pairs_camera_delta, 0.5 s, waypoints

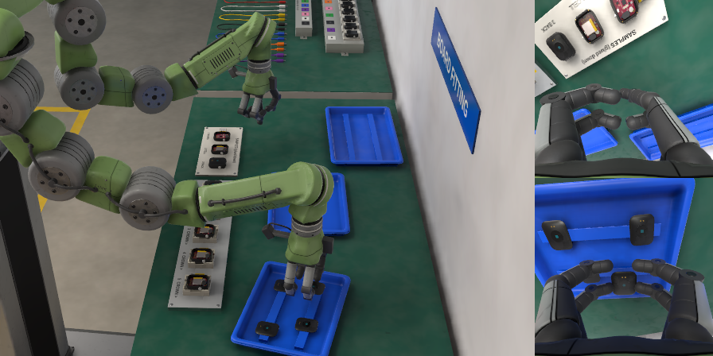R 77 222 1536, 1 83 56, 32 -53 79, 22, tips 18 -20 130, 18 18 130, -18 23 131, -18 -23 131. L -20 -156 2012, 0 83 55, 51 -48 71, 0, tips 0 0 147, 18 -11 108, -18 -11 108, -18 12 108. Base. Camera 1883, 0 -83 -55

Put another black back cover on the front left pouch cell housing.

R: position x=-51 y=-55 z=+52 rotation rx=-0.1 ry=-3.7 rz=-1.8 grip=+3 thumb thumb_x=+0 thumb_y=+0 thumb_z=+1 index index_x=+0 index_y=+3 index_z=+1 middle middle_x=+0 middle_y=-4 middle_z=-1 ring ring_x=+0 ring_y=+5 ring_z=-1 | L: position x=+0 y=+0 z=+0 index index_x=+0 index_y=+0 index_z=+0 middle middle_x=+0 middle_y=+0 middle_z=+0 ring ring_x=+0 ring_y=+0 ring_z=+0 | base forward=+0 left=+0 turn_left=+0.0
